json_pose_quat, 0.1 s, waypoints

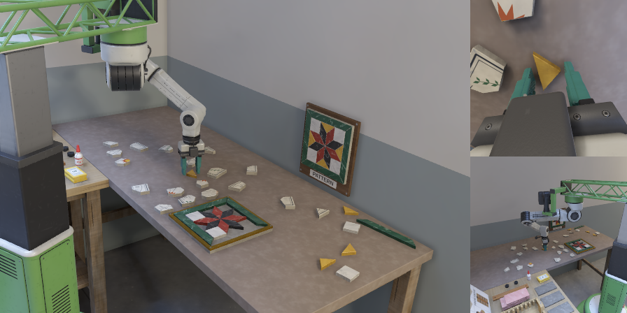R 661 -32 22, 0 0 -100, -75 66 0, 47. Base. Camera -898 -1068 897, 81 44 -40, 49 -87 5
{"arm": {"position": [0.661, -0.032, 0.022], "rotation": [0.001, 0.414, -0.910, -0.001], "gripper": 0.047}, "base": [0.000, 0.000, 0.000]}

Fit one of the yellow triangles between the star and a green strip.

{"arm": {"position": [0.660, -0.031, 0.020], "rotation": [-0.001, 0.407, -0.913, -0.001], "gripper": 0.009}, "base": [0.000, 0.000, 0.001]}
